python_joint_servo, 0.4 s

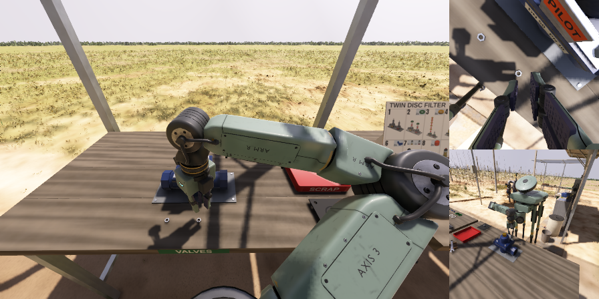R joints 63 111 -61 135 -56 93 33, 509 69 83, 2 2 -100, 71 -71 0, 19. Torso joints 558. Base. Camera 244 -1 464, 81 -1 -58, -1 -100 0
arm.servo_j([1.104, 1.936, -1.057, 2.349, -0.973, 1.620, 0.580])
arm.gripper.move(0.019)
torso.move(0.558)
base.move(0.000, 0.000, 0.000)

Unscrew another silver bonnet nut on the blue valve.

arm.servo_j([1.169, 2.009, -1.000, 2.168, -0.906, 1.698, 1.354])
